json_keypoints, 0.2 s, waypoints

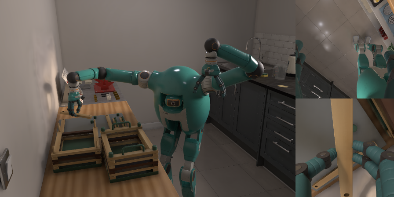R 499 -519 951, 4 0 -100, 100 8 4, 20, tips 0 -19 144, 12 18 146, -12 17 147. L 399 313 1169, 0 0 -100, 0 -100 0, 126, tips 0 75 145, 12 -74 147, -12 -74 147. Base. Camera 1659 639 1552, -84 -45 -31, -47 88 -2
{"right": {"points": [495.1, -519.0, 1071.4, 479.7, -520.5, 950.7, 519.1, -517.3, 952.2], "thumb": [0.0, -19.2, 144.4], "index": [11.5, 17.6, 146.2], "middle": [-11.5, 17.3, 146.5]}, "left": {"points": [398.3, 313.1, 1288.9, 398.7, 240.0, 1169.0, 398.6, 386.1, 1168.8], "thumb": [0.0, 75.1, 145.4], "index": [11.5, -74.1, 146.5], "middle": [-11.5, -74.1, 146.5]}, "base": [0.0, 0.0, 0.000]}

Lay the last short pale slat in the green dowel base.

{"right": {"points": [516.2, -496.9, 1081.4, 509.1, -499.8, 961.0, 533.0, -494.0, 961.9], "thumb": [0.0, 9.2, 129.8], "index": [11.5, -4.7, 136.8], "middle": [-11.5, -6.7, 135.6]}, "left": {"points": [398.3, 313.3, 1288.8, 398.7, 240.1, 1169.0, 398.6, 386.2, 1168.7]}}
